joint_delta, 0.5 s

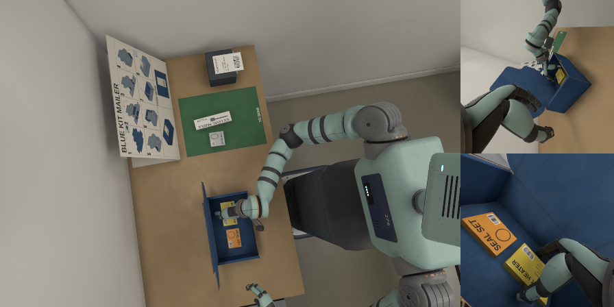R joints 39 16 -43 92 37 -99 84, 508 -45 14, 0 0 -100, 100 -1 0, 69, tips 13 0 105, 17 84 106, 3 80 106. L joints 18 33 4 113 97 -88 -33, 474 225 143, 47 -16 -87, -23 93 -29, 40, tips 13 -13 105, 18 -65 105, 3 -66 105. Torso joints 313. Base. Camera 516 -93 1209, -5 -15 -99, -98 18 2

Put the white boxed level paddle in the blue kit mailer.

R520493549569576362541502t500499500i500498500m500501500 L500501500501500500501499t500500500i500500500m500501500 B500500500
